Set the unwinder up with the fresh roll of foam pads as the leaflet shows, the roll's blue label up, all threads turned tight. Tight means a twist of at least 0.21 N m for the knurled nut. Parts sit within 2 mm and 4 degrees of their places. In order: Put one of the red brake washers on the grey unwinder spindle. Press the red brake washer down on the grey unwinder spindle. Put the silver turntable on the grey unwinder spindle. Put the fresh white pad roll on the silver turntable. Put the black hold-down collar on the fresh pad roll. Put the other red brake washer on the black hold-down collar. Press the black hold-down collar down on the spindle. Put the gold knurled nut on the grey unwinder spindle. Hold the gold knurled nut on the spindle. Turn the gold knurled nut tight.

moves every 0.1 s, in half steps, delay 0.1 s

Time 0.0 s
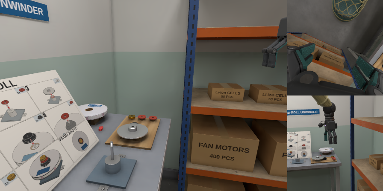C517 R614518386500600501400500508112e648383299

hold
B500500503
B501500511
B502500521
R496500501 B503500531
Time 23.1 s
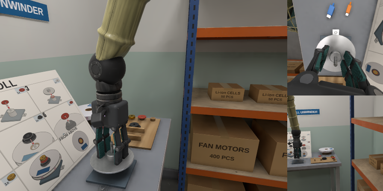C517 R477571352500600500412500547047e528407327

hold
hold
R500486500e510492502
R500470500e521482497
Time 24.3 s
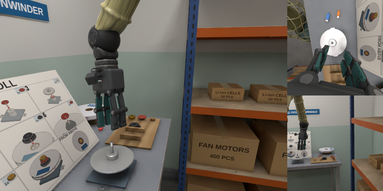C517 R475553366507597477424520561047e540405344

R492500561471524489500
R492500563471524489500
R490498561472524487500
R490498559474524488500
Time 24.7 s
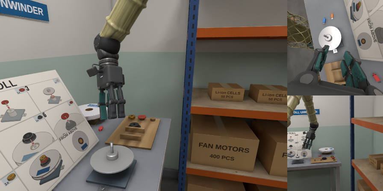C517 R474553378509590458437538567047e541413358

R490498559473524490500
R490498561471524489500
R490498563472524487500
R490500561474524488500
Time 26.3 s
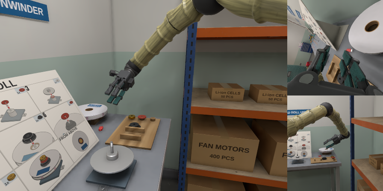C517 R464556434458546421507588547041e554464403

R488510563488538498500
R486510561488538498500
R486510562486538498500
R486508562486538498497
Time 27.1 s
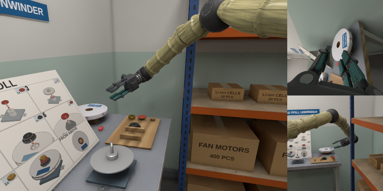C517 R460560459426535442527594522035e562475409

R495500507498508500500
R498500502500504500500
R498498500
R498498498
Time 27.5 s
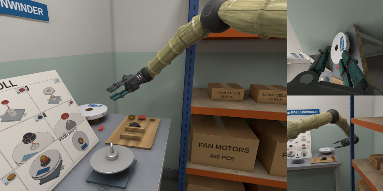C517 R460561461423534446528594520035e563476410

hold
R496500497
hold
hold
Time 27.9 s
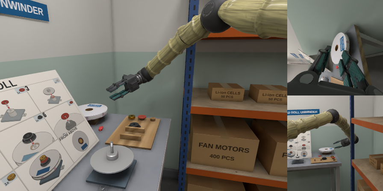C517 R459561461423534446528594520035e563476410

R500498498
hold
R500500498
R499508496497500504500
R499520494494500509500
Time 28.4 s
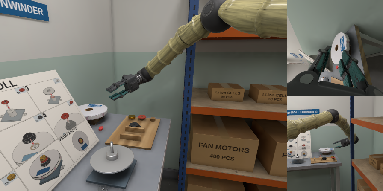C517 R459561461423534446528594520035e563476410

R498542489487500516500
R496556487484500522500
R494558487484500522500
R494546487487500520500
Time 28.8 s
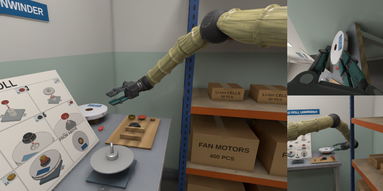C517 R458569459420522443518598512035e564487412

R489528482492500513500
R481514481
R477506482
R480504485
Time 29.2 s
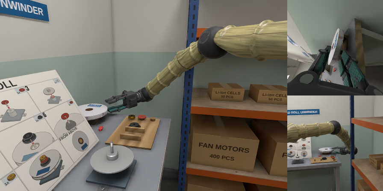C517 R456576456419510442508599506035e563499412

R489502492
hold
R498498498
R498498498500500500474
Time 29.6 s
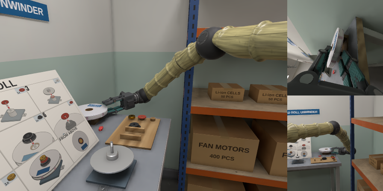C517 R453577454419510442508599506035e561499412

hold
hold
hold
hold
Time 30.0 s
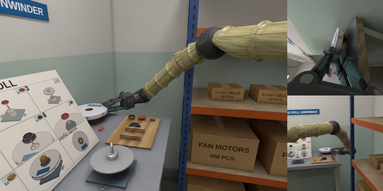C517 R453576453419510442508599506018e561499412

hold
R502498500
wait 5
R498498498
hold
hold
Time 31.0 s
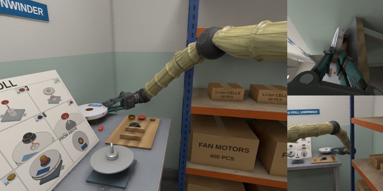C517 R453576453419510442508599506018e561499412

hold
R496486497500502500500
R497470495498504502500
R500450486497512504500
R505442470497520508500
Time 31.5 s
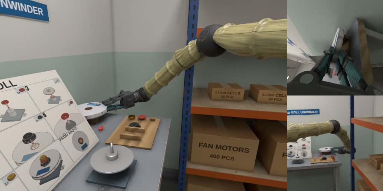C517 R453574453418510443508600505017e562496412

R514444452496526510500
R524456439494530509500
R545456436495524507500
R565454438497514506500e596434508
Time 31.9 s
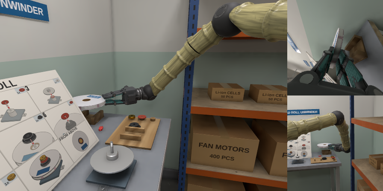C517 R455563444408504461503600502017e578477416

R578450444499508504500
R586454447500506502500
R585460441500504502500
R577466430499502504500
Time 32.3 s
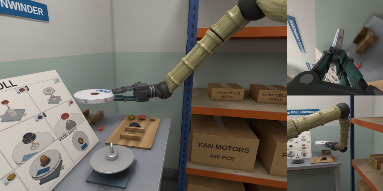C517 R471553431405501470501600501017e601463416

R565476415500496502500
R552484405500490502500e552476490
R537492397500488502500e530484493
R530502393500488502500
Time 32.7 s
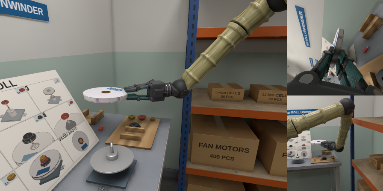C517 R485548414405501469500600500017e618457415

R524504390500486502500
R524504390498486500500
R522504390498488500500
R522504392500488502500
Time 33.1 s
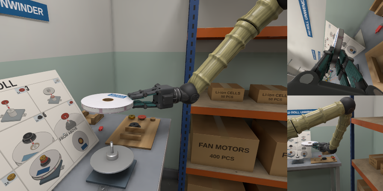C517 R491548390408501461501600500017e622456414

R521504396500488502500e494504501
R519504408500490502500e489502502
R513502435500492500500e491504503
R507500461e496504501
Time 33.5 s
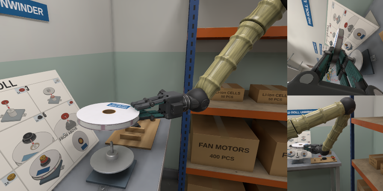C517 R496549368411500454500600500017e622457414

R505502481e496504499
hold
hold
R498500500500500502500
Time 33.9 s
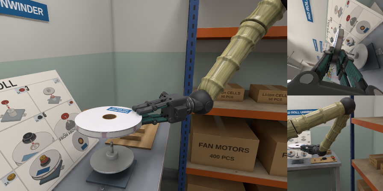C517 R497549363412501453501600500017e622457414

hold
hold
R500498500
hold
hold
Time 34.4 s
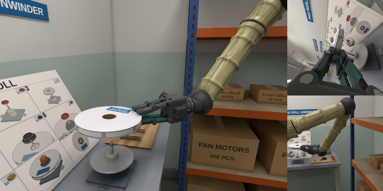C517 R497549363412500453500600500017e622457414

hold
R502510498
R503522496500500498500
R503540492501500496500
R501556492503500494500
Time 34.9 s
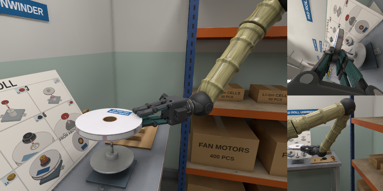C517 R497552363412501453501600500017e621458415

R501562494
R501560496
R500546498
R500532500500500500500
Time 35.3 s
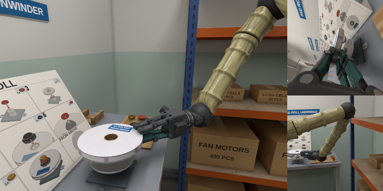C517 R498564362412504452504600501017e615466418

R500520498
R498516498
R498514500
R500514500
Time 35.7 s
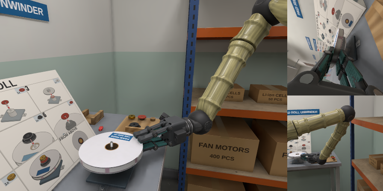C517 R498570361412504452504600501017e613470419

R500516500
R498512498
R500506498
hold
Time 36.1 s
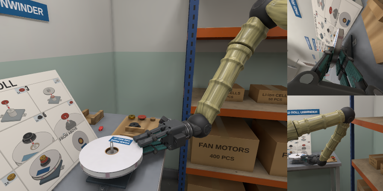C517 R498573362412504452504600501017e611473419

hold
hold
R498500500500500500517
R500500500
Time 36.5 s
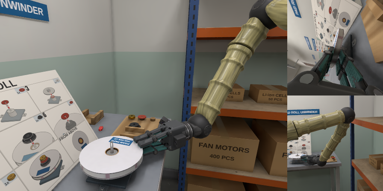C517 R498573361412504452504600501017e611473419

hold
hold
hold
hold
R511498506
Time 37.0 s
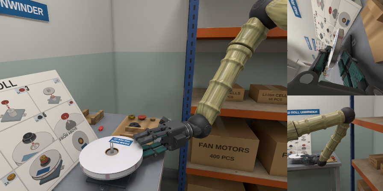C517 R498573362412504453504600501035e611473419

R524496512
R534484518502500498500e530470493
R534468518503500492500e543452487
R520442513509498485500e576440480
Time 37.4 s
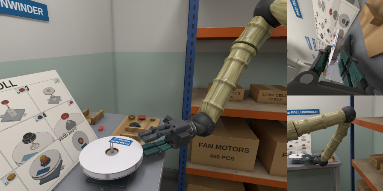C517 R502572364412505453505600502035e616470419

R505420509513498480500e594436471
R496430512519492485500e552428470
R491458515522482491500e486422473
R489480520525474496500
